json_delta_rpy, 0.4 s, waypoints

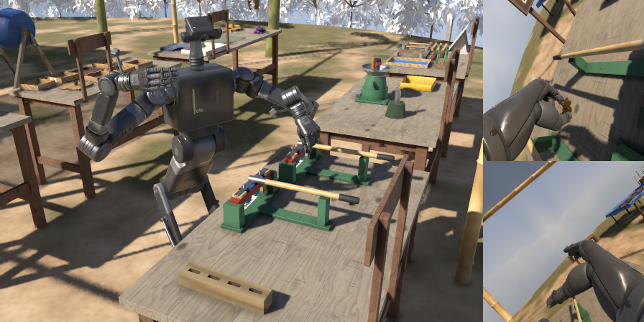R 388 -307 585, 30 95 -1, 92 -28 28, 96, tips 15 -12 123, 21 106 124, 4 106 125, -13 107 122, -28 104 102. L 491 216 212, 2 18 -98, -98 17 1, 4, tips 16 -33 124, 16 -60 125, 7 -45 63, -10 -43 56, -22 -42 51. Base. Camera 1792 -962 945, -76 50 -41, 56 83 -2

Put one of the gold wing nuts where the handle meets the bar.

{"right": {"position": {"x": 0.2, "y": -0.8, "z": -0.2}}, "left": {"position": {"x": -3.7, "y": -151.4, "z": 10.7}, "rotation": {"roll": -0.8, "pitch": 0.6, "yaw": -1.0}, "grip": 0.00, "thumb": {"thumb_x": 1.9, "thumb_y": -11.9, "thumb_z": -3.9}, "index": {"index_x": 1.6, "index_y": 11.2, "index_z": -3.7}, "middle": {"middle_x": 0.0, "middle_y": 0.0, "middle_z": -0.1}, "ring": {"ring_x": -0.3, "ring_y": 0.6, "ring_z": 0.1}, "little": {"little_x": 0.4, "little_y": 0.0, "little_z": 0.1}}, "base": {"forward": 0.0, "left": -0.1, "turn_left": 0.0}}
